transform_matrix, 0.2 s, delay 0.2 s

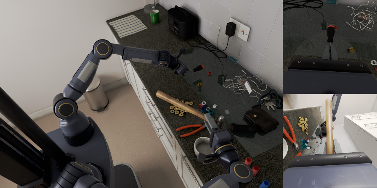R 607 -199 200, 18 98 0, 0 0 100, 24. L 773 210 66, 69 -1 -72, -1 -100 0, 3. Camera 307 -559 844, 13 68 -72, 92 -35 -17
right matrix: -0.984 0.002 0.179 0.607 0.179 -0.002 0.984 -0.199 0.002 1.000 0.002 0.200; gripper: 0.024
left matrix: 0.719 -0.013 0.695 0.773 -0.006 -1.000 -0.012 0.210 0.695 0.005 -0.719 0.066; gripper: 0.003

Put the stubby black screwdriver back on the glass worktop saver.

right matrix: -0.984 0.000 0.179 0.607 0.179 -0.004 0.984 -0.200 0.001 1.000 0.004 0.201; gripper: 0.000
left matrix: 0.705 0.210 0.677 0.831 0.151 -0.978 0.146 0.148 0.693 -0.001 -0.721 0.058; gripper: 0.000
